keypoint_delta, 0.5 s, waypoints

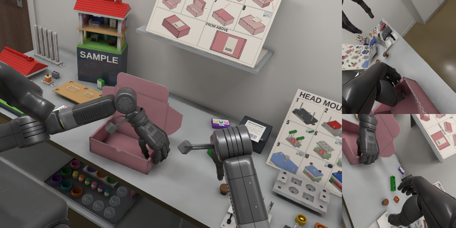R 210 599 633, 21 97 11, -1 -11 99, 68, tips 15 6 125, 21 89 126, 4 89 125, -12 89 122, -28 91 109. L 31 739 781, 9 99 15, -86 0 51, 18, tips 16 -31 124, 21 -64 125, 4 -64 125, -12 -66 121, -27 -69 109. Base. Camera 793, 7 58 81, 99 -13 0

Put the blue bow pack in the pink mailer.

R498501500506497505505499496t500500500i500500500m500499500r500500500l500499500 L422435513464501513529501473t499522501i500479500m500478501r500482501l500480500 B500500500
